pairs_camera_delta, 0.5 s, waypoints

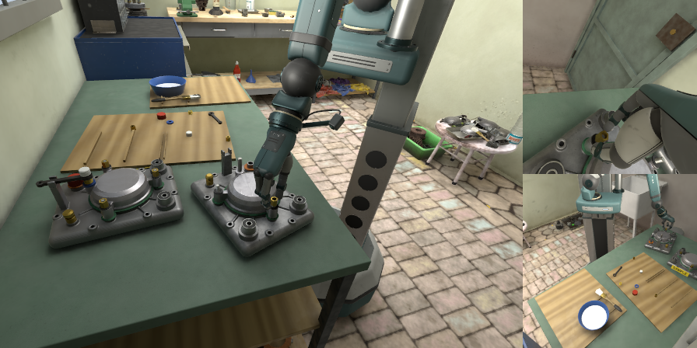R 23 50 554, 1 84 55, -59 45 -67, 12, tips 17 27 124, 15 64 125, 7 44 65. Base. Camera 1251, 6 -81 -59

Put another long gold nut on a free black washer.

position x=+0 y=-12 z=-8 rotation rx=-0.1 ry=+0.0 rz=-0.1 grip=-1 thumb thumb_x=-1 thumb_y=+0 thumb_z=+0 index index_x=+0 index_y=+2 index_z=+0 middle middle_x=+0 middle_y=-1 middle_z=+5 | base forward=+0 left=+0 turn_left=+0.0
